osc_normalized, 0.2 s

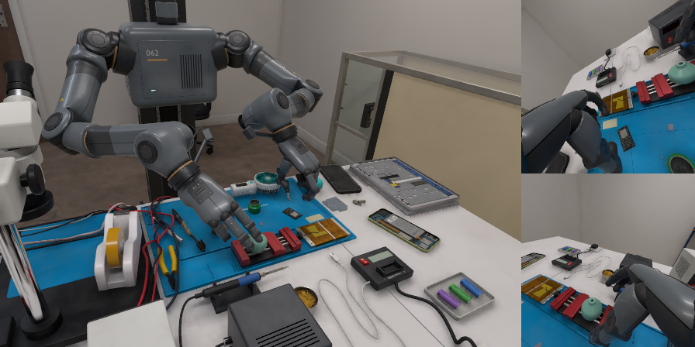R 722 -23 80, 2 51 -86, 99 11 9, 80, tips 17 -2 123, 28 95 125, 6 95 124, -13 40 66. L 628 166 61, 0 0 -100, -90 -43 0, 29, tips 17 -15 108, 27 -77 109, 6 -44 75, -13 -40 67. Camera 1196 -231 492, -78 40 -48, 43 90 6

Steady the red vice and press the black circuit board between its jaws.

[0.006, -0.006, -0.043, 0.075, 0.002, 0.011, -0.67, 0.000, 0.000, 0.000, 0.000, 0.000, 0.000, 0.000, 0.000, 0.000, 0.000, 0.000, 0.000, 0.012, -0.004, -0.051, -0.014, -0.002, 0.057, 0.38, 0.000, 0.000, 0.000, 0.000, 0.000, 0.000, 0.000, 0.000, 0.000, 0.000, 0.000, 0.000]
